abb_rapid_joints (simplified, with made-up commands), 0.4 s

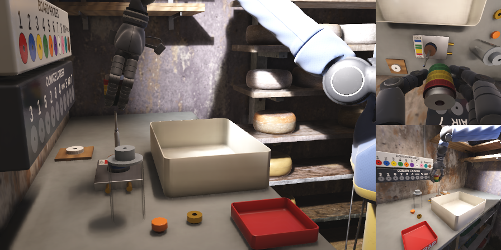R joints 8 131 -5 113 -71 23 73, 553 -698 1085, 18 -21 -96, 74 68 -1, 44, tips 0 -33 176, 15 33 178, -15 33 178. Torso joints 497. Base. Camera 1162 -109 1222, -82 -52 -24, -53 85 -1
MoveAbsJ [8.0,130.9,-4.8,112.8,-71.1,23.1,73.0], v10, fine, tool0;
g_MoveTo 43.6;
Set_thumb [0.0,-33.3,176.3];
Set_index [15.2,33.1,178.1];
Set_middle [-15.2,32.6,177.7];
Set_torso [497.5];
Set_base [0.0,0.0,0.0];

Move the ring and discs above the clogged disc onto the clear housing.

MoveAbsJ [-2.9,133.6,5.4,112.6,-68.4,23.7,81.7], v300, fine, tool0;
g_MoveTo 28.9;
Set_thumb [0.0,-21.0,172.9];
Set_index [15.2,23.6,175.3];
Set_middle [-15.2,23.9,175.8];
